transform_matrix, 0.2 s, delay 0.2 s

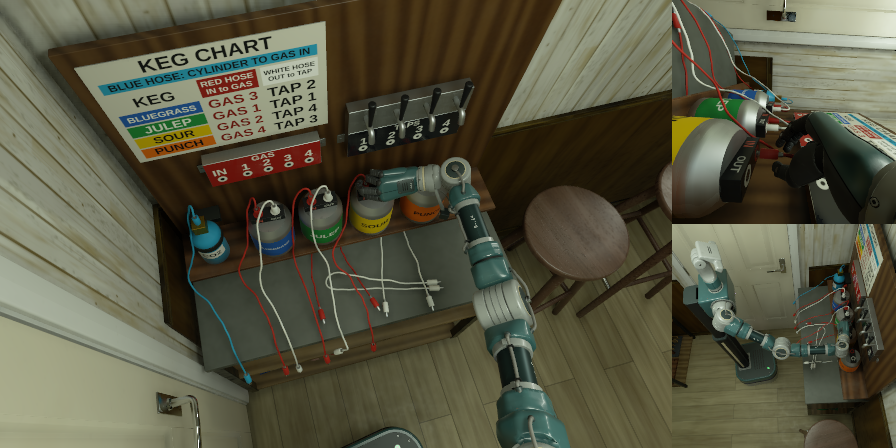R 749 -220 1047, 76 39 -53, -29 92 26, 20, tips 14 29 124, 24 64 125, 7 64 125, -10 40 61, -22 40 56. Base. Camera 237 80 2057, 39 -16 -91, -39 -92 0
matrix: -0.586 -0.291 0.756 0.749 0.043 0.921 0.388 -0.220 -0.809 0.260 -0.527 1.047; gripper: 0.020; thumb: 0.014 0.029 0.124; index: 0.024 0.064 0.125; middle: 0.007 0.064 0.125; ring: -0.010 0.040 0.061; little: -0.022 0.040 0.056
base: 0.000 0.000 0.000

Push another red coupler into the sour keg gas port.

matrix: -0.707 -0.276 0.651 0.751 0.028 0.909 0.416 -0.219 -0.707 0.312 -0.635 1.054; gripper: 0.021; thumb: 0.015 0.029 0.124; index: 0.024 0.065 0.125; middle: 0.007 0.065 0.126; ring: -0.010 0.040 0.065; little: -0.022 0.040 0.059
